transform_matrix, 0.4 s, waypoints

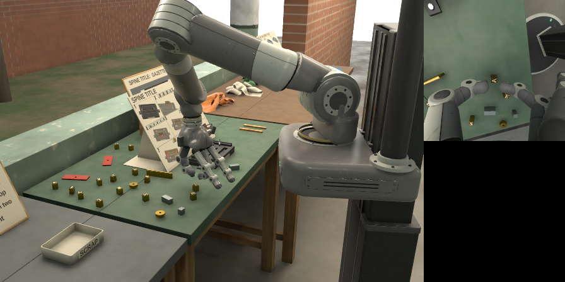R 417 -253 850, -6 5 -100, -80 60 8, 20, tips 0 -23 158, 30 125 157, 0 20 160, -30 125 157. Base. Camera 214 1041 1462, 11 -93 -35, -99 -12 0
matrix: -0.601 -0.797 -0.061 0.417 -0.799 0.599 0.046 -0.253 0.001 0.077 -0.997 0.850; gripper: 0.020; thumb: 0.000 -0.023 0.158; index: 0.030 0.125 0.157; middle: 0.000 0.020 0.160; ring: -0.030 0.125 0.157
base: 0.000 0.000 0.000

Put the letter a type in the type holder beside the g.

matrix: -0.600 -0.797 -0.062 0.418 -0.800 0.598 0.049 -0.247 -0.002 0.079 -0.997 0.840; middle: 0.000 0.021 0.160; ring: -0.030 0.123 0.158
